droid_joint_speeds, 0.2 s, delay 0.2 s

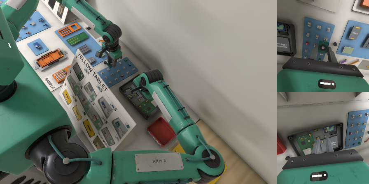R joints 82 41 -95 114 84 -70 73, 504 -98 71, -1 24 -97, 0 97 24, 20. L joints 94 37 -109 111 87 -73 74, 521 138 70, 0 -1 -100, -1 100 -1, 33. Torso joints 612. Base. Camera 114 -390 948, 40 30 -87, 74 -66 11

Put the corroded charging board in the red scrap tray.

[-0.02, -0.45, -0.21, -0.18, -0.14, -0.29, 0.32, 0.82, -0.11, 0.48, 0.00, -0.06, -0.10, 0.02, -0.51, 1.00, 0.053, 0.000, 0.000, 0.00]
